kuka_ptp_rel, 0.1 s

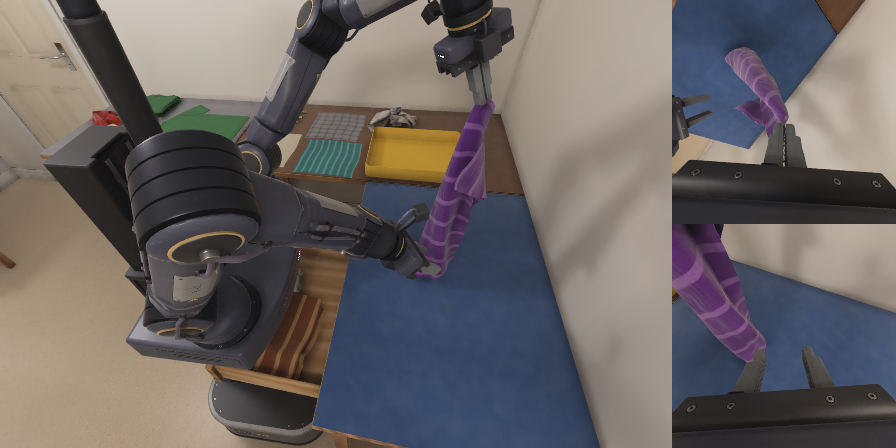R joints -14 30 13 122 60 -22 -76, 493 -10 1036, 65 32 -69, 46 -89 2, 45. L joints 2 31 55 57 -58 97 152, 551 142 1326, 40 4 -91, 79 48 37, 2. Torso joints 575. Base. Camera 381 -445 1589, -13 68 -72, 99 14 -5

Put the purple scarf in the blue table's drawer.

R: PTP_REL {A1 0.98, A2 -1.74, A3 3.92, A4 1.24, A5 -3.04, A6 -3.36, A7 1.50}
L: PTP_REL {A1 0.09, A2 -0.02, A3 0.01, A4 0.16, A5 0.03, A6 -0.10, A7 0.06}
L: GRIP(3.4)
